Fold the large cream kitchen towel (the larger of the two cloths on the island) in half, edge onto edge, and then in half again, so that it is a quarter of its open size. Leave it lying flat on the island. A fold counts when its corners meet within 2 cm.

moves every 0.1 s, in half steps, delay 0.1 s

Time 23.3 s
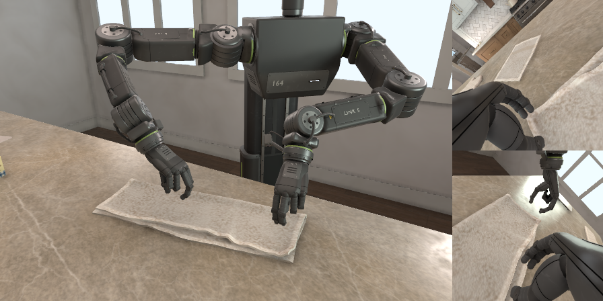C523 R477600421499600501588501452034t513516604i520563605m506562605r492534556l482533550e427527491 L533603409500600500529500596035t513484604i520437605m505437605r492466556l482467550e611551458

R661502430498512498500 L547512591500428500500e507460489
R661510430498512498500 L542530577500438500500e487450485
R661518430498512498500 L532544558500454498500e477460488
R653530433498512500500 L523544534500470498500e475476492
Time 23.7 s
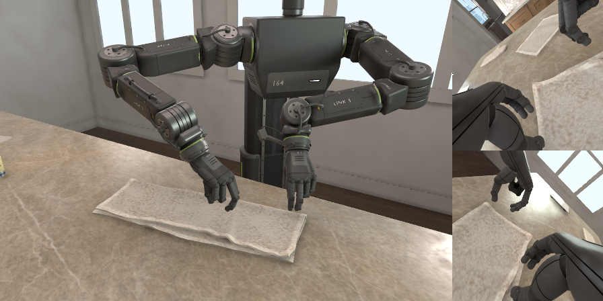C523 R503602410500600501585501447034t513516604i520563605m506562605r492534556l482533550e434540473 L539607422499600499494501600035t513484604i520437605m505437605r492466556l482467550e612545456

R644538437498512500500 L513530519502484498500
R625542449498512500500
R599542461498510500500
R568532475
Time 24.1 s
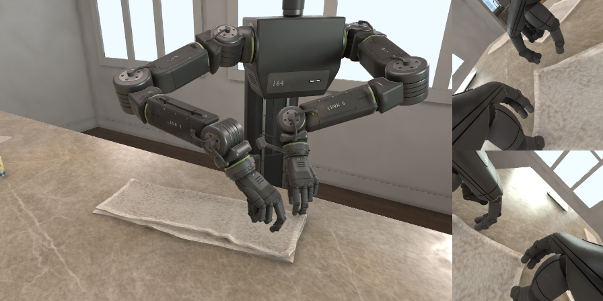C523 R524608400500600501581501441034t513516604i520563605m506562605r492534556l482533550e448550459 L541611424500600500487500599035t513484604i520437605m505437605r492466556l482467550e610543456

R537520489
hold
hold
hold
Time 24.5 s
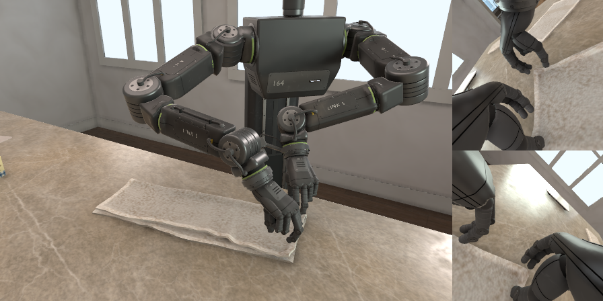C523 R529611398500600500580500440034t513516604i520563605m506562605r492534556l482533550e452553456 L541611424500600500487500599035t513484604i520437605m505437605r492466556l482467550e610543456

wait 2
R502500502
R500508504 L498508504
R498524504 L493522511
R498536506 L491536513e489538509
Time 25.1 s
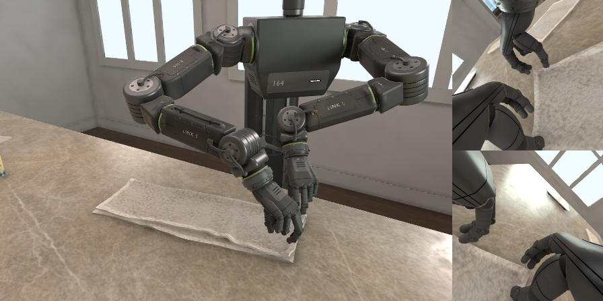C523 R529611398500600500580500440034t513516604i520563605m506562605r492534556l482533550e452553456 L541611424500600500487500599035t513484604i520437605m505437605r492466556l482467550e609544456

R498544504 L493544511e493548513
R500540502 L498542506e497550514
R500532502 L500534504e499544514
R502522502 L502522502
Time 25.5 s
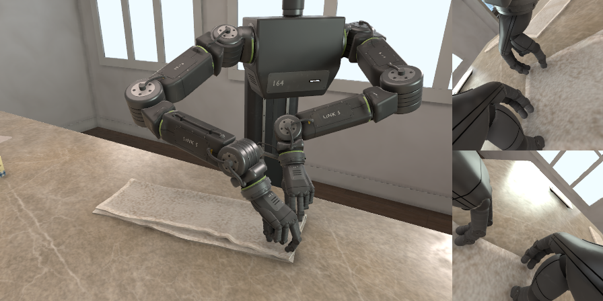C523 R528618398500600500580500440034t513516604i520563605m506562605r492534556l482533550e453556456 L539618425501600500487500599035t513484604i520437605m505437605r492466556l482467550e608552458

hold
Li500500501
R500508502
Rt500501500 Lt500501501m500500501
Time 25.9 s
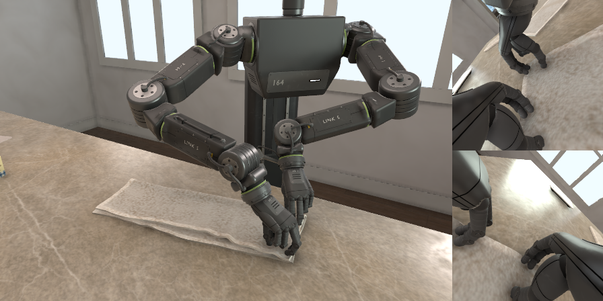C523 R528619398500600500580500440034t512516604i520562605m506562605r492534556l482533550e453556456 L539619425500600499487501599034t512484604i520438606m505437605r492466556l482467550e608553459

hold
Rt500502500i500498500m500498501 Lt500498501i500503500m500502501
R500506504t500504500i500495500m500496500 L502506500t500495500i500506500m500505500
hold
R500504504t500504500i500496500m500496500 L500504498t500494500i500506500m500505500
Rt500504500i500495500m500496500 L500504498t500494500i500507500m500505501
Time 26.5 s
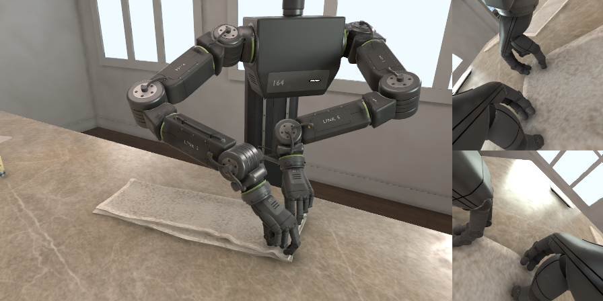C523 R528619398500600500580500440028t512518604i520558605m506558605r492534556l482533550e453556457 L539619425500600499487501599027t512481605i520442606m505442605r492466556l482467550e608553459

R500504504t500504500m500496501 L500504498t500494500i500507500
Rt500504500i500495500m500496501 L500504498t501494499i500507499m500505500
R502504506t501505500i500495500m500496500 L500504498t501494499i500508499m500506499
Rt501505500i500495500m500495500 L500504498t500494500m500505500
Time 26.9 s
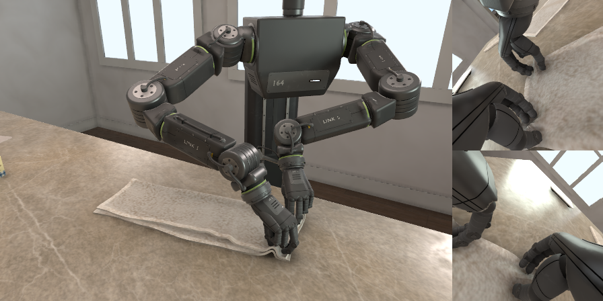C523 R528619399500600500580500440020t512521604i520553605m506553605r492534556l482533550e453556457 L539619424500600499487501599014t512476604i520449606m505448605r492466556l482467550e608553459

Rt500505500i500495500m500496500 L500504498i499506500m500505500
R500502504t500505500i500495500m500496501 L500504498t500495500i499506500m500504500
Rt500506500i500495500m500496500 L500504498t500493499i500507499m500505500
R500504504t501507500i500494500m500495500 L500504498t501492499i500508498m500505500
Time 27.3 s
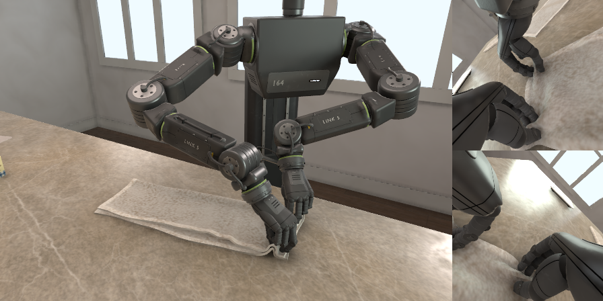C523 R529619399500600500580500440011t512524605i520547606m506548605r492534556l482533550e453556457 L539619424500600500487500599007t512473605i520455606m505453605r492466556l482467550e608553459

Rt501508500i500494500m500495500 Lt501497499i500507498m500505500
Rt501504499i500493499m500495500 L500504500i499502499m500505500
Ri499493498m499494500 Lm500506500
Rm499493499 Lm500504500
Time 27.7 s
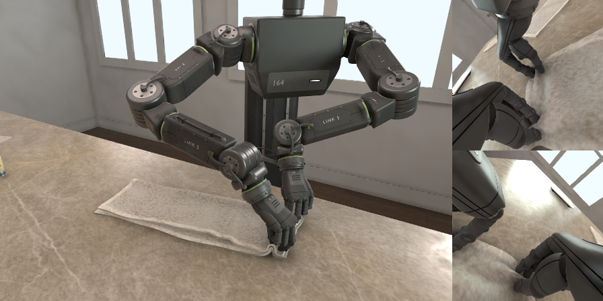C523 R529619399500600500580500440007t512524606i521542606m506544606r492534556l482533550e453556457 L539619423500600500487500599005t512475605i521457605m505457606r492466556l482467550e607553459

Rt502514496i498494498m499495497 Lt503479493i497509497m499508495r500500498l500500499
Rt504532488i495487494m499489492r500500498l500500498 Lt505463482i495517492m498514489l501500498
Rt507545475i492480489m498482486l501500498 Lt508454470i492523487m497520484r500500497
R500504502t509547470i491479487m498480485r500500497 Lt508456471l501500498
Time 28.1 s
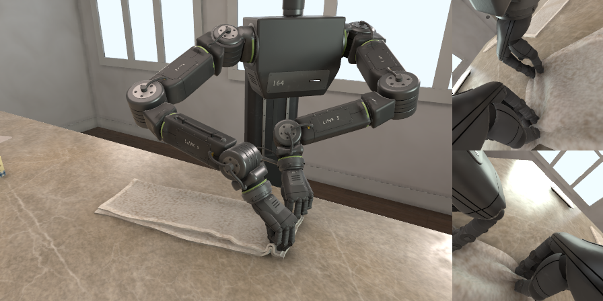C523 R529619399500600500580500440003t511526605i521540605m504542605r492534554l482533548e453556457 L538619423500600500487500599000t512471605i519458605m505458605r492466554l482467548e607553459

R502494500l501500498 L504492500r500500498l501500498
R506472500500498500500t509546470i491479487m498479485r500500498 L506470500500502500500t508457471r500500498
R512438499500496500500r500500498l500500498 L512438497500506500500t508456471i492522487m497521485r500500498l500500498e521452486
R522400496498490500500r500500498l500500498 L522402492500512502500r500500498l500500498e532406478
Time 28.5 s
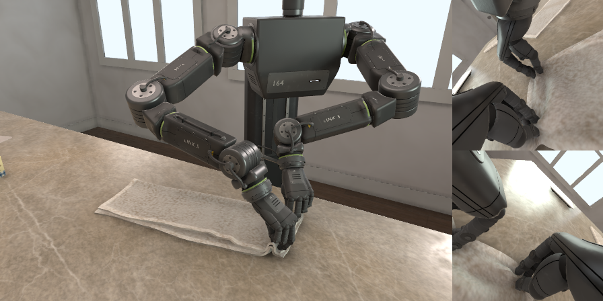C523 R529616399500600500581500441002t511527605i521540605m505543605r492534552l482533546e453555456 L539616423500600500488500599000t512470604i520459605m505458605r492466551l483467546e609551458

R534374494500486500500r500500498 L533376488500516502500r500500498e542364477
R547366491500482500500r500500498l500501498 L547366483500518500500r500500498l500499498e549340484
R559366486500480500500r500500498e522472470 L557364478500520500500r500500498e558350500
R565370483500480500500r500501498e546462450 L562368473502522500500r500499498e569376513
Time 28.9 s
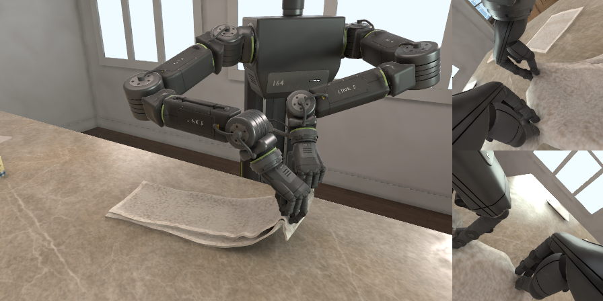C523 R535595397500600500585500448002t511527605i521540605m505543605r492534549l482534544e455548452 L545595420500600499498501600000t512470604i520458605m505458605r492466549l482466544e617528455

R571372481500478500500l500501499 L566370469502524500500l500499499e582404526
R575372480500476500500r500501499 L570372469502526500500e585422534
R577376480500474500500 L572376469500528500500m497521485r499499499e581434538
R575382480500472500500r500501499 L572384469500528500500l500499500e575444541
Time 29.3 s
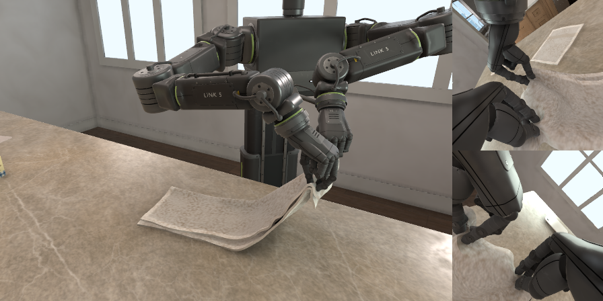C523 R549572393500600500592500461002t512527605i521540605m505543605r492535548l482535543e465541443 L557572414500600500514500599000t513470604i520458605m505459605r492465547l482465543e630513460

R569394483500474500500 L566396471500526500500e569464539
R561412485500476500500e572452465 L558412474500524500500r500499499e556482532
R547436489500484500500e556452474 L547434481500518500500
R530462494 L529460488
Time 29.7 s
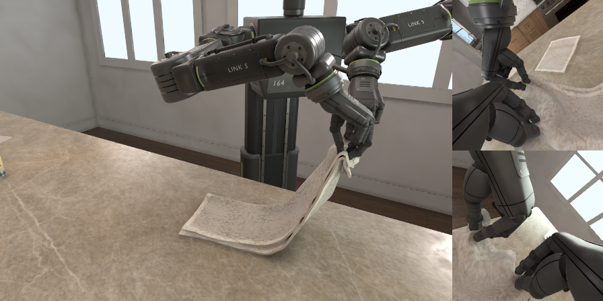C523 R558558390500600501596501473002t512528605i521540605m505543605r492536547l482535543e476533437 L567558409500600500526500596000t513470604i521458605m505459605r491464547l482465543e640508466

R512482499498496498500m497478485
R502494502
hold
R498500502500500500500t507546470
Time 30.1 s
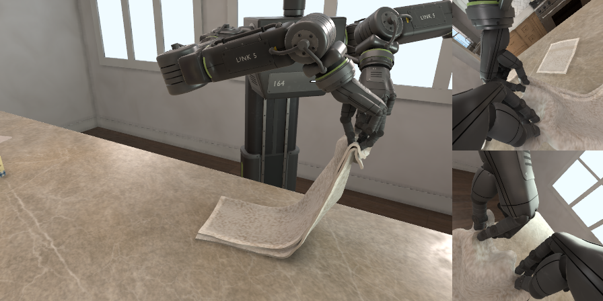C523 R559557390500600500597499474002t513527605i521540605m506543606r492536547l482535543e478531436 L568557409500600500527500596000t513470604i521458605m505459605r491464547l482465543e642508467

Ri490478487
Rm497478484
Rm497477484
hold
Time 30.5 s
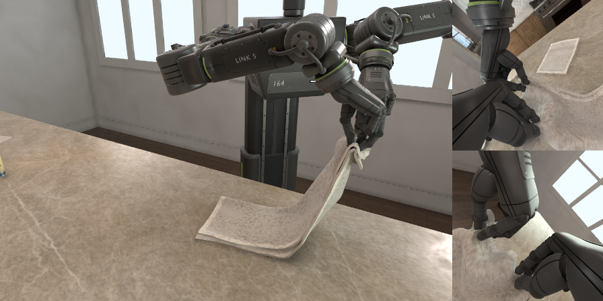C523 R559557389500600500597500474002t513527605i521540605m505543606r492536547l482535543e478531436 L568557409500600500527500596000t513470604i521458605m505459605r491464547l482465543e641508467

hold
R498500502t507547470
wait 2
Rt507547469
hold
R500500504 L498500504500502500500
R489512509500492500500 L487514511500510500500
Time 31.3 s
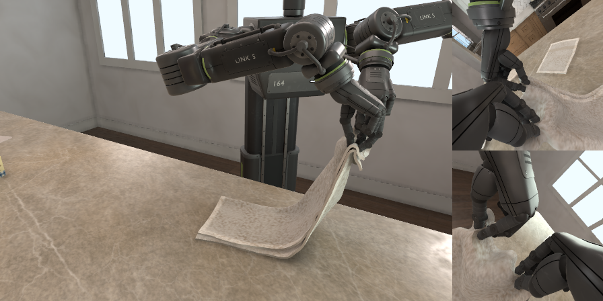C523 R559557389500600500597500474002t513528605i521540605m505543606r492536547l482535543e478532436 L567557409500600500527500596000t513470604i521458605m505459605r491464547l482465543e641508467

R471530516500482500500 L469530518500520500500
R450550524500470500500 L446550526500530500500
R434564531500462500500 L428564533500540500500
R424572534500458500500t507547469 L417574538500546500500
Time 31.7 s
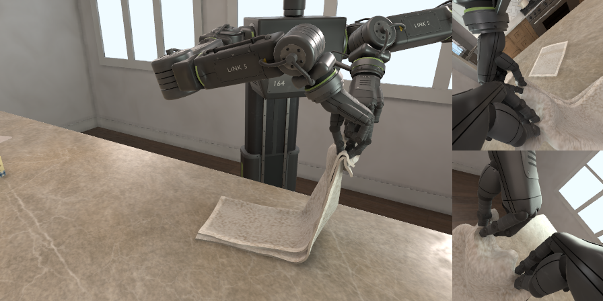C523 R552564392500600500599500487001t513528605i521540605m505543606r492536547l482535543e472536438 L560564412500600500541500591000t514470604i521458605m505460605r491464547l482465543e639512464

R418576536500456500500e446522528 L415576542500548500500i491523486e460544473
R417576538500454500500e446516530 L413576542498548500500e452544471
R413574540500456502500e446508532 L411574545498548502500e444544472
R405574545500456502500e446506534 L403574547500546502500
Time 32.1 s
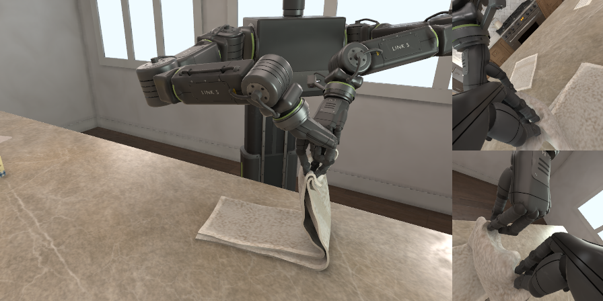C523 R539577398500600499599500513001t514528605i521541605m505542606r492536547l482535543e463540444 L546577418501600500564500577000t514470604i521458605m505460605r491464547l482465543e631519460

R399574548502458502500e447508538 L399574550500546502500
R395576548502456500500e449502538 L396576552500546502500
R395578546502456500500i489477486e454498535 L398578552500546500500
R399584544500458500500e462498531 L403584549500544500500
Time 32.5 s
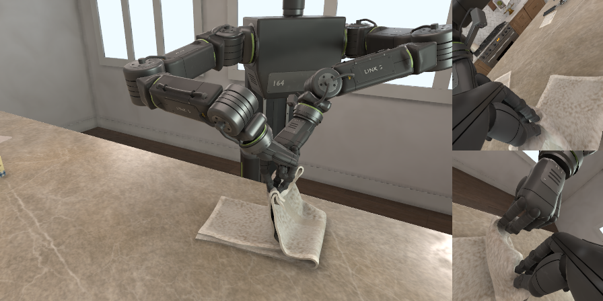C523 R522590405500600500593500536001t515528605i522542605m505541606r492536547l482535543e453540450 L529589426500600500582500558000t515470604i521458606m505461604r491464547l482465543e619527456

R407588541500462502500e470508528 L409590545500540500500e426586497
R419590538500468502500e480518524 L421590540498534502500e436610507
R430588531500472502500e489524517 L432588535498530502500e443618516
R448576524500476502500e499522508 L450576528500524502500e455604521
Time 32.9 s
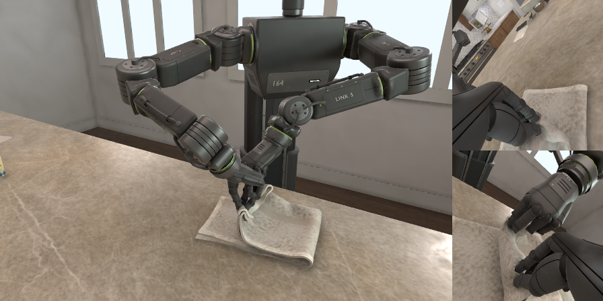C523 R507604411501600500584499554001t516529605i522542606m505541605r492536547l482535543e449542455 L514604432500600500592500539000t515470604i521458606m505461604r491464547l482465543e607542456

R463558517500482502500e504514500 L465560521500520502500e463582521
R481536509500488502500 L483538515e479554516
L495518508e491530509
hold
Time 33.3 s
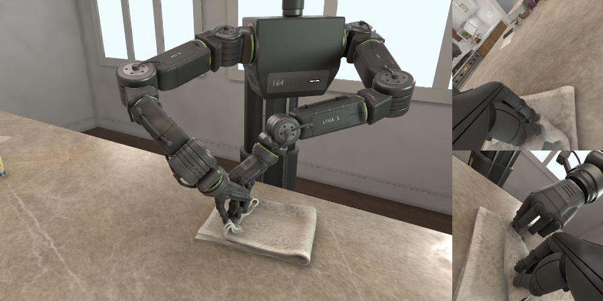C523 R502612414501600501579499561000t516529605i522543606m505541605r492536547l482535543e449544456 L509612434499600500595501531000t516469604i521457606m505461604r491464547l482465543e603553458

hold
hold
R516476495 L520476501e518506503
R535450489e513474481 L538452495e538512505
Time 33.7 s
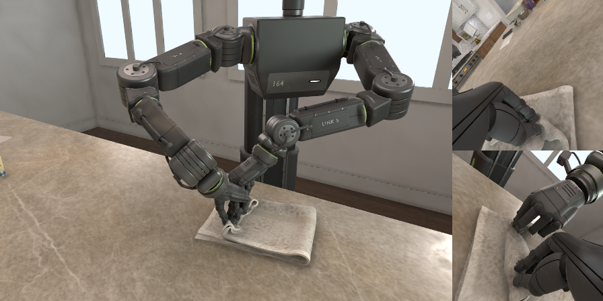C523 R503611413500600501579499561000t516529605i522543606m505541605r492536547l482535543e449544455 L510611434499600500595501531000t516469604i521457606m505461604r491464547l482465543e604553459

R561422483498500500500e524456468 L563422487e563506505
R582404476e537442455 L585406480
R594396471e550438448 L598398475
R602396468e564438443 L604398472
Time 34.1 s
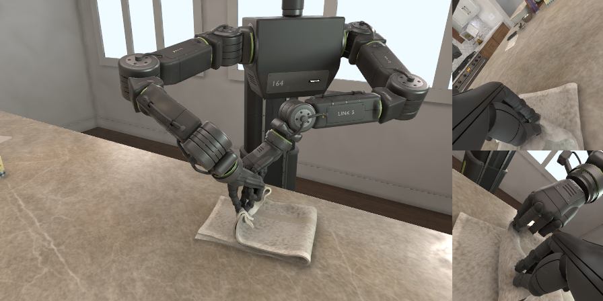C523 R514599410501600500579499561000t516529605i522543606m505541605r492536547l482535543e453536450 L521598431499600500595501531000t516469604i521457606m505461604r491464547l482465543e615552459

R606400464e572440445 L606404470
R610404462e584450446 L610410468
R611408460e591460449 L612412466
R613408460e603454450 L614412464
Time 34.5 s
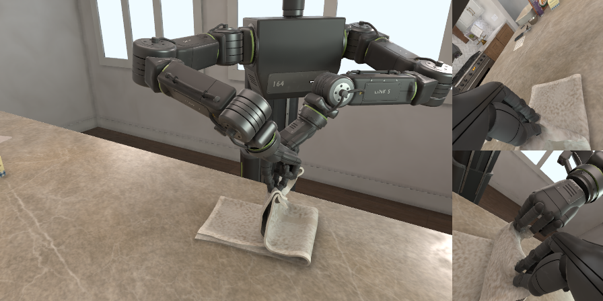C523 R531584404500600501579499561000t516529605i522543606m505541605r492536547l482535543e465527441 L538583425499600500595501531000t516469604i521457606m505461604r491464547l482465543e630544460

R613410460e607448458 L612412464
R606416464e608454464 L604420468
R570446477 L569452481
R524490494 L524494498
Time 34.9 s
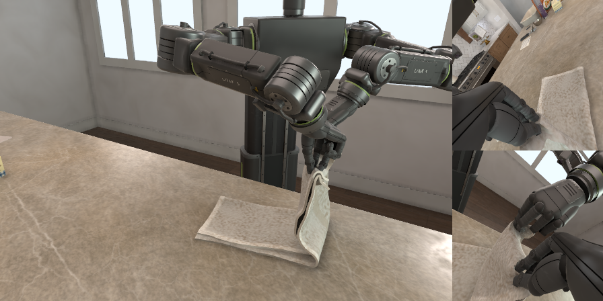C523 R547571398500600501579499561000t516529605i522543606m505541605r492536547l482535543e481520436 L555570419499600500595501531000t516469604i521457606m505461604r491464547l482465543e640537464

R469536512 L467540516
R426568526 L426570529
R398580534e422532526 L398582538
R389582538e412530537 L387584542
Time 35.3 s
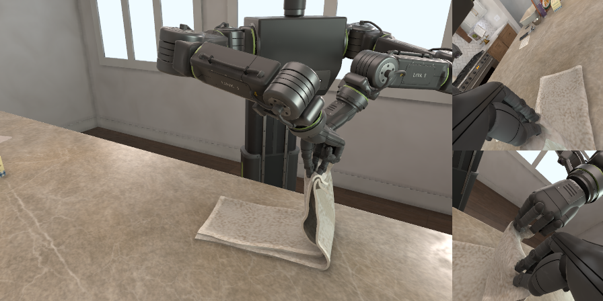C523 R539579401501600500579499561000t516529605i522543606m505541605r492536547l482535543e473524438 L547579422499600500595501531000t516469604i521457606m505461604r491464547l482465543e635542462

R387578542e415528540 L385582545
R389580542e421530546 L387584546
R395586542e431534543 L393590546
R400592537e445536540 L399594544
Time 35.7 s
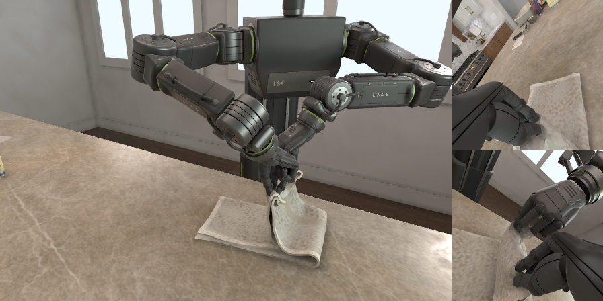C523 R521593408501600500579499561000t516529605i522543606m505541605r492536547l482535543e458528445 L529592428500600500595500531000t516469604i521457606m505461604r491464547l482465543e622549459

R414594532e458536533 L413598539
R428588527e474532522 L426592531
R445578520 L446580526
R465558515 L463560519
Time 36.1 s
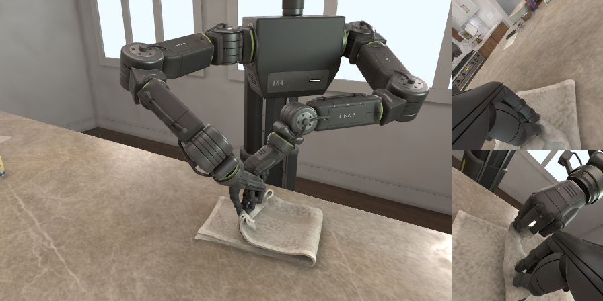C523 R508608413501600501579499561000t516529605i522543606m505541605r492536547l482535543e452534450 L516607433500600500595500531000t516469604i521457606m505461604r491464547l482465543e610557460

R480534507 L479536514
hold
hold
hold
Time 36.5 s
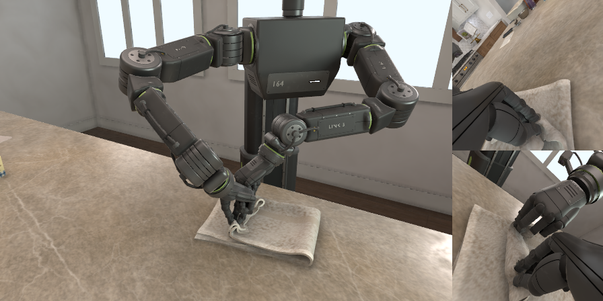C523 R505613414501600500579499561000t516529605i522543606m505541605r492536547l482535543e451536451 L513612434499600500595500531000t516469604i521457606m505461604r491464547l482465543e607560461

hold
R496498500 L494500506
R494498502 L490500507
R494498502
hold
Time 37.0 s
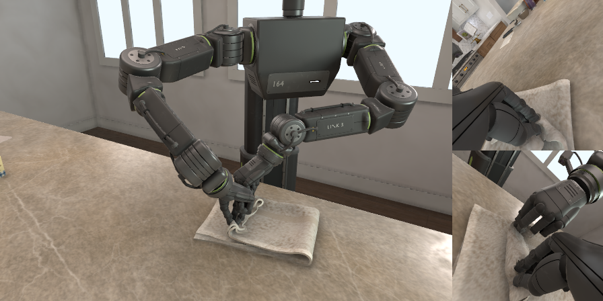C523 R504613414501600500579499561000t516529605i522543606m505541605r492536547l482535543e451536452 L512612434499600500595501531000t516469604i521457606m505461604r491464547l482465543e606560461

R500496500
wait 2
R516474495 L514478501
R531450490 L530452496
R555420482 L551424488
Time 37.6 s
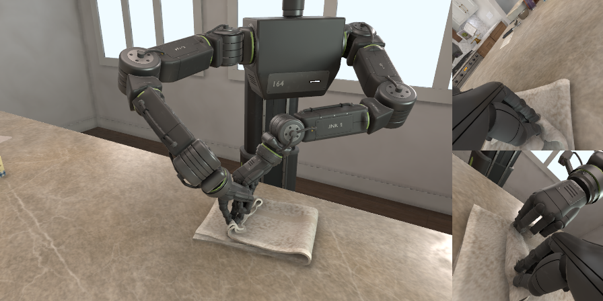C523 R505611414501600500579499561000t516529605i522543606m505541605r492536547l482535543e451535452 L513610434499600500595501531000t516469604i521457606m505461604r491464547l482465543e608558461

R572402475e534464469 L571406481
R588394469e547460460 L584398476
R596394467e557460456 L594398473
R602400464e569464455 L600404471
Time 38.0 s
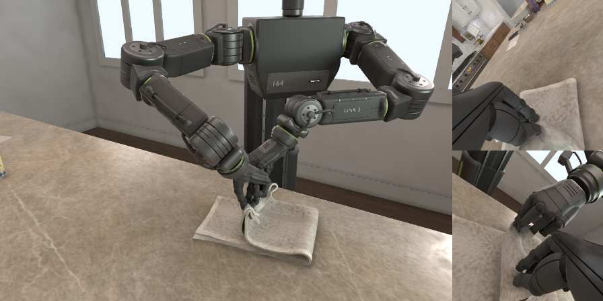C523 R518594409500600500579499561000t516529605i522543606m505541605r492536547l482535543e457529447 L526594430499600500595501531000t516469604i521457606m505461604r491464547l482465543e620550459

R606404462e579466452 L604410468
R608408462e589466451 L606412466
R610408462 L608412466
R610406462 L606410468
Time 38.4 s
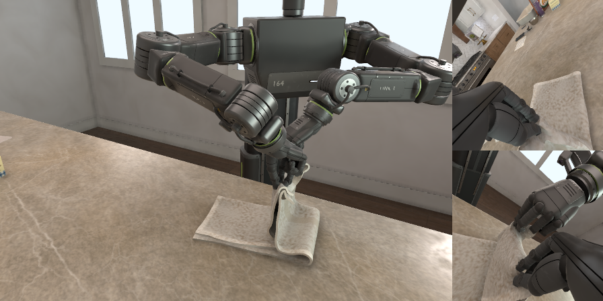C523 R535580403500600501579499561000t516529605i522543606m505541605r492536547l482535543e469523439 L543579424499600500595501531000t516469604i521457606m505461604r491464547l482465543e633542461

R600412467 L596416471
R555452482 L553456486
R500502502 L498506504
R445548520e459518511 L445552522
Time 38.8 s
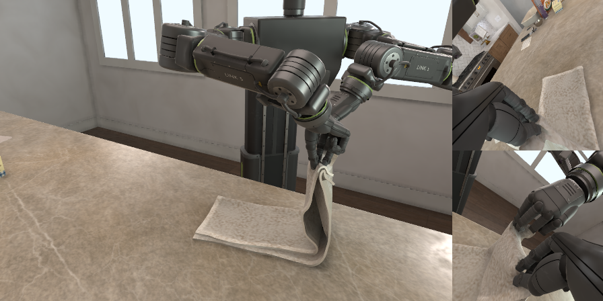C523 R547570399500600501579499561000t516529605i522543606m505541605r492536547l482535543e479520436 L554569420499600500595501531000t516469604i521457606m505461604r491464547l482465543e639538463

R412572531e430526525 L410576535e444530480
R394578536e420528532 L393584542
R389578540e417530538 L387582544
R389578542 L387582546
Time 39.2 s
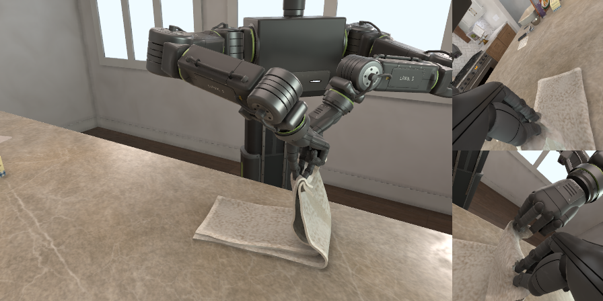C523 R533581403501600500579499561000t516529605i522543606m505541605r492536547l482535543e465524441 L541581424500600500595500531000t515469604i521457606m505461604r491464547l482465543e630543460

R391578542 L389582546
R397586540 L395590544
R402592537 L401594541
R416594532e462532533 L412596537
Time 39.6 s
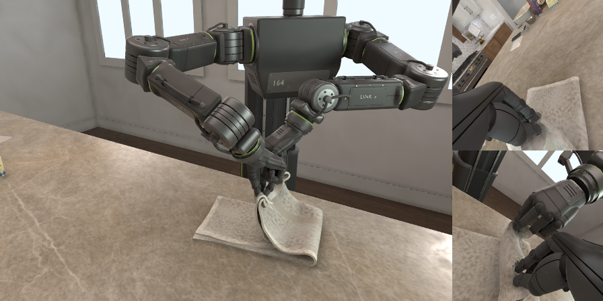C523 R516595410501600500579499561000t516529605i522543606m505541605r492536547l482535543e453530449 L523594431500600500595500531000t515469604i521457606m505461604r491464547l482465543e615551459

R430588527e474528526 L426592531
R449574520e487524513 L446578526e441554518
R465556515 L463560521e455554521
R480534507 L479536514e473542518
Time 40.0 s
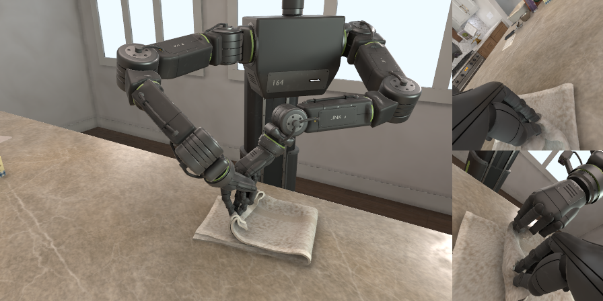C523 R504609414501600500579499561000t516529605i522543606m505541605r492536547l482535543e450535453 L511609435500600500595500531000t515469604i521457606m505461604r491464547l482465543e605559461

hold
hold
hold
L498502506
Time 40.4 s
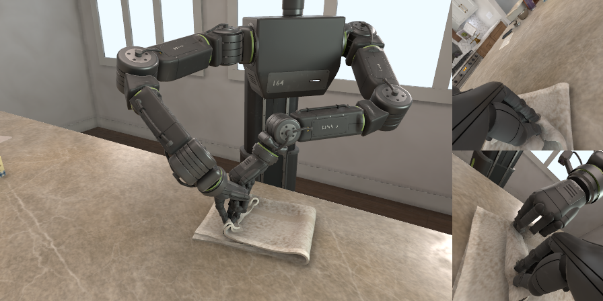C523 R502613415501600500579499561000t516529605i522543606m505541605r492536547l482535543e449535453 L510612435499600500595500531000t515469604i521457606m505461604r491464547l482465543e604562462

hold
R502498500t503542474i490478488m498482487 Lt504461475i492521489m498515489r500500501
Rt500523489i497496497m500498495r500499502l500500502 Lt500479490i498504497m500500497r500500503l501501503
Rt497496499i500513501m500516500r500498506l500499503 Lt498506499i501487500m500482501r500502506l501502505
Rt496485500i498514499m500520500r500498507l500499504 Lt497516500i500483500m500476501r500502507l501502505
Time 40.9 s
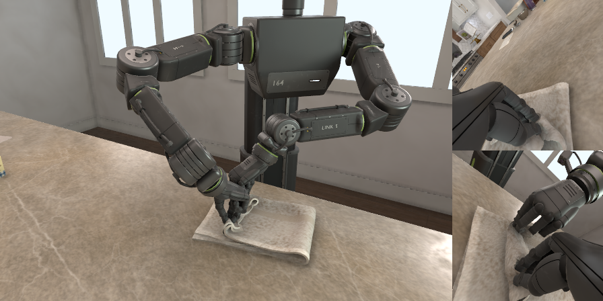C523 R502613415501600500579499561004t517531604i522549607m506546604r492534550l482534545e449535453 L510612436499600500595500531001t516468603i521453606m505456604r492465550l482466546e604562463

Rt495481500i498518498m499521500 Lt496520501i499481498m500477501
Ri498512498m500512500r500500503 Lt498514501i498488499m500488500l500501502
Rt499495500i499506500m500504501l501499503 Lt499505500i499495500m500497500r500500501
Rt501500500 Lt499500500r500500501l500500501
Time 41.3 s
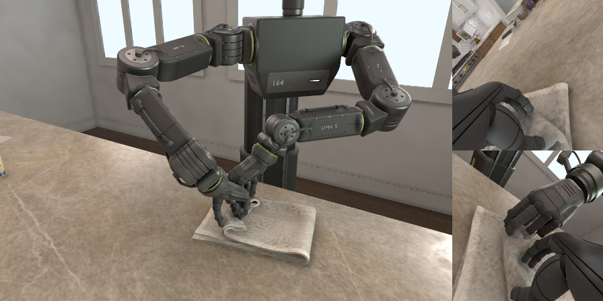C523 R502613414500600500579500561039t512513604i520565605m505565605r492534555l482533549e450535453 L509612436499600500595500531039t512486604i520435605m505435605r492466555l482468549e604562463

R498492502t501501500i500499500m500499500 L500492506t500499500
R492480503i500499500 L497480510i500501500m500501500
R484452501 L491452517
R476416500500502500500 L486416523500498500500
R465396493500516500500 L496396528500486500500
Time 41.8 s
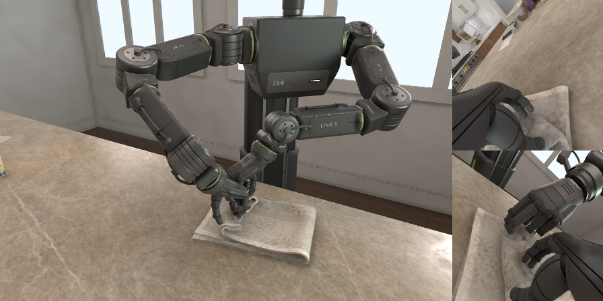C523 R500608414500600500579500561037t513514604i520564605m505564605r492534555l482533550e447533455 L508608437499600500595500531037t512485604i520436605m505436605r492466556l482467550e603560462

R457398481500536500500 L520398529500464498500
R448410470500552500500 L548410529500448500500e541456483
R441418456500556500500e472474534 L572418527500442500500e557444482
R440428454500550500500 L578428524500448500500e563430481
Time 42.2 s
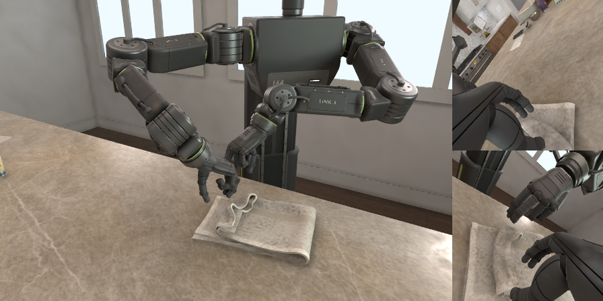C523 R493592411500600500590500544037t513514604i520564605m505564605r492534555l482533550e441528462 L512592442500600500587500549037t512485604i520436605m505436605r492466556l482467550e609553459

R447440458500540500500 L574442523500460500500e551424484
R462458471500528500500 L553460516500472500500e537438489
R477476484 L531478512
hold
